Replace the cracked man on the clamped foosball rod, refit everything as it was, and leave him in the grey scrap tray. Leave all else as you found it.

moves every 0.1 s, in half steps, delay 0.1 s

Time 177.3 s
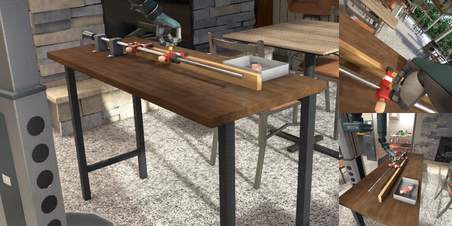C520 R494587661500600500593500535000t517540605i519551607m507543572e467447647

R500528500t503514492i503487492m500500497
R498532499m500500497
R498536499m500500497
R498534499m500500497
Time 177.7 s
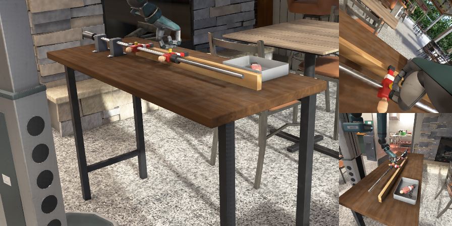C520 R494591661500600500593500535000t517540604i520550605m507543568e468450647

Rm500500497
Rm500500497
hold
R503518499m500501498
R501500498
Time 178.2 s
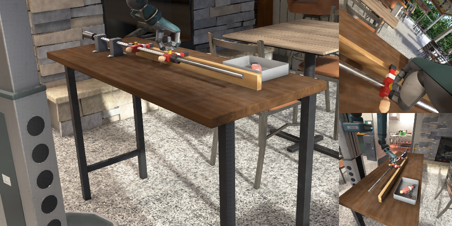C520 R494591661501600501594499535000t517539604i520550605m507543564e468450647

R501478498t502514494i502489494
R494452492t501506497i501497497m500500502
R483430486500502500500t500492501i498512500m499499507
R475418481t499482500i497523500m499500506
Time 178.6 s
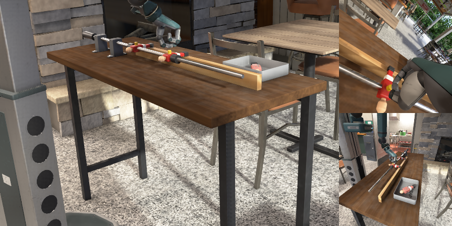C520 R493584660500600500594500535000t517540606i520551607m507544564e465441645

R475416481500502500500t499480502i497522501m500500506
R478422484m500500502
R480432485t500493500m500500504
R483448488499502502500
